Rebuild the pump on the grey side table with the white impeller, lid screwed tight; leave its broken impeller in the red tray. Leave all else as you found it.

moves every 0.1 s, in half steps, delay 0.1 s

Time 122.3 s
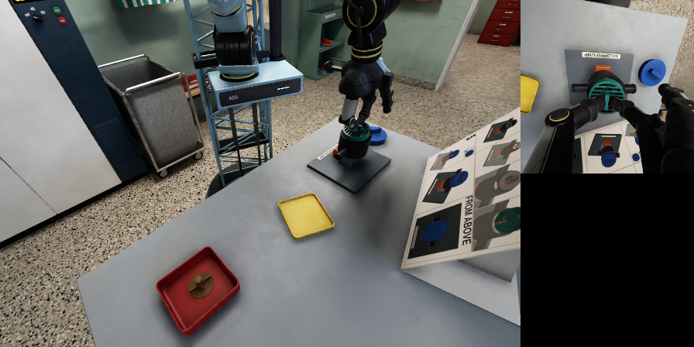C542 R560587393514598513573481566003t500485675i530595677m500511678r470595676e473452439

R503506503493502509500
R504506505490500512500
R506508506490500512500
R506506506490500512500
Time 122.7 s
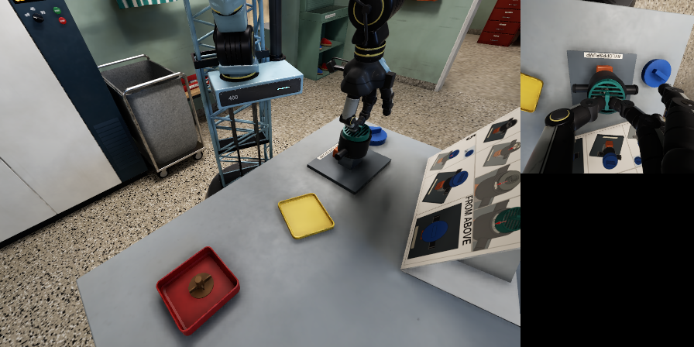C542 R561588394508599507574489567003t500485675i530595677m500511678r470595676e478451441

hold
hold
hold
R500500500
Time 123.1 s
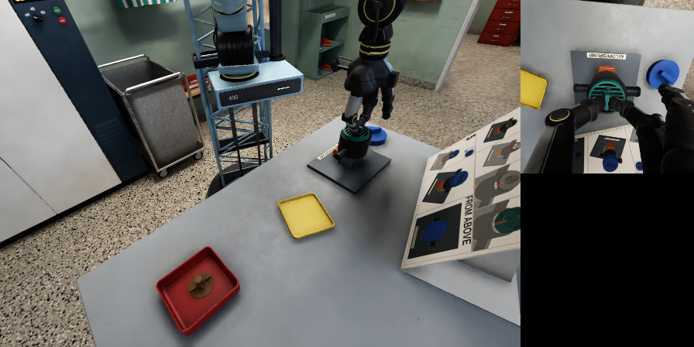C542 R561589394504600504574495567003t500485675i530595677m500511678r470595676e480450442

hold
hold
R500500500
R501504502497500503500
R503508503495500504500
